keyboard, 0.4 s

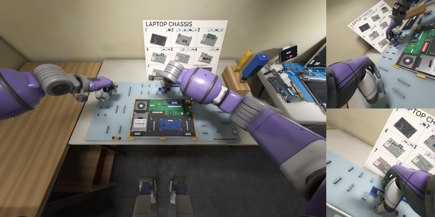R -4 483 422, -14 99 -2, 0 2 100, 23, tips 16 21 106, 16 73 108, 6 44 74, -10 40 66. L -250 427 313, 0 100 0, -50 0 -87, 5, tips 18 -32 106, 18 -62 108, 7 -43 74, -10 -40 66. Base. Head 0 60. Camera 512, 0 87 50, 100 0 0

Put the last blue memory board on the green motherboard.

R> d1 f8 x1 L> x1
